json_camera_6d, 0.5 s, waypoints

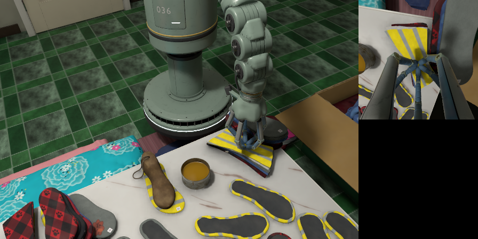R 208 77 1014, 7 72 69, 94 18 -29, 7, tips 0 -10 189, 11 -4 189, 5 6 188, -6 9 189, -10 -3 189. Camera 807, -7 -73 -68
{"arm": {"position": [0.208, 0.077, 1.014], "rotation": [0.337, -0.664, 0.667, 0.939, 0.182, -0.293], "gripper": 0.007, "thumb": [0.000, -0.010, 0.189], "index": [0.011, -0.004, 0.189], "middle": [0.005, 0.006, 0.188], "ring": [-0.006, 0.009, 0.189], "little": [-0.010, -0.003, 0.189]}}

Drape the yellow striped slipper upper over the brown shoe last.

{"arm": {"position": [0.208, 0.077, 1.014], "rotation": [0.337, -0.665, 0.666, 0.939, 0.182, -0.293], "gripper": 0.044, "thumb": [0.000, -0.028, 0.192], "index": [0.027, -0.009, 0.192], "middle": [0.016, 0.023, 0.192], "ring": [-0.017, 0.023, 0.192], "little": [-0.027, -0.009, 0.191]}}
